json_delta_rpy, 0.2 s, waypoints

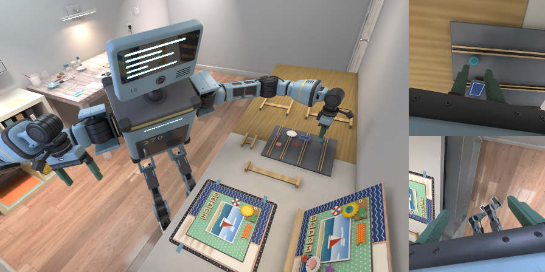R 302 -338 246, 22 13 -97, -48 -85 -22, 110. L 418 727 67, 0 0 -100, 42 -91 0, 29. Base. Camera 958 -168 819, -71 32 -63, 46 89 -7

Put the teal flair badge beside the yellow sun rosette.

{"right": {"position": {"x": 0.3, "y": -0.4, "z": -0.1}, "rotation": {"roll": 0.2, "pitch": -0.4, "yaw": 0.4}}, "left": {"position": {"x": -1.2, "y": 7.7, "z": -1.5}, "rotation": {"roll": 0.4, "pitch": -0.1, "yaw": 0.0}}, "base": {"forward": 0.3, "left": 0.2, "turn_left": 0.0}}
